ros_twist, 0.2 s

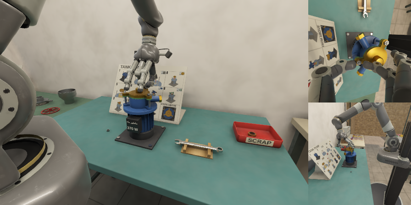R 520 178 204, -24 -10 -97, -91 -31 26, 16, tips 0 -21 157, 30 96 175, 0 18 161, -30 96 175. Camera 104 -285 371, 66 66 -36, 70 -71 -2

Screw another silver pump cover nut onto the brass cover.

twist: {linear: {x: -0.050, y: 0.040, z: 0.148}, angular: {x: 0.22, y: 0.00, z: 0.81}}
gripper: {position: 0.018}
thumb: {thumb_x: 0.000, thumb_y: 0.000, thumb_z: 0.003}
index: {index_x: 0.000, index_y: 0.029, index_z: -0.015}
middle: {middle_x: 0.000, middle_y: 0.000, middle_z: 0.000}
ring: {ring_x: 0.000, ring_y: 0.029, ring_z: -0.014}
